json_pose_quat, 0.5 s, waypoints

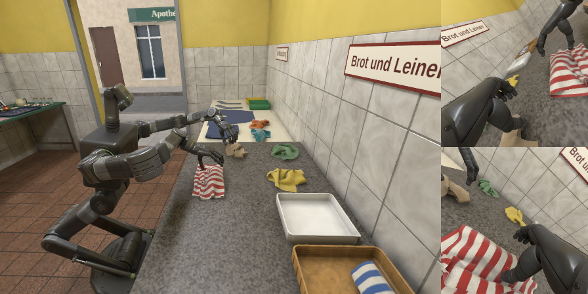R 534 -71 89, 28 0 -96, 96 1 28, 80, tips 15 -1 124, 21 94 125, 4 94 125, -13 95 122, -28 96 107. L 628 168 104, 20 -36 -91, -45 79 -41, 50, tips 15 -14 125, 21 -79 125, 4 -79 125, -13 -80 122, -28 -81 109. Base. Camera 564 -1005 604, 1 91 -41, 100 -3 -3
{"right": {"position": [0.534, -0.071, 0.089], "rotation": [0.100, 0.696, 0.703, 0.102], "gripper": 0.080, "thumb": [0.015, -0.001, 0.124], "index": [0.021, 0.094, 0.125], "middle": [0.004, 0.094, 0.125], "ring": [-0.013, 0.095, 0.122], "little": [-0.028, 0.096, 0.107]}, "left": {"position": [0.628, 0.168, 0.104], "rotation": [0.054, -0.252, 0.945, -0.202], "gripper": 0.050, "thumb": [0.015, -0.014, 0.125], "index": [0.021, -0.079, 0.125], "middle": [0.004, -0.079, 0.125], "ring": [-0.013, -0.080, 0.122], "little": [-0.028, -0.081, 0.109]}, "base": [0.000, 0.000, 0.000]}

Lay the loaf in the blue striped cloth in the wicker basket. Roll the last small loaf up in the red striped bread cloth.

{"right": {"position": [0.537, -0.064, 0.078], "rotation": [0.110, 0.698, 0.699, 0.112], "ring": [-0.012, 0.095, 0.122]}, "left": {"gripper": 0.051, "index": [0.021, -0.080, 0.125], "middle": [0.004, -0.080, 0.125]}}
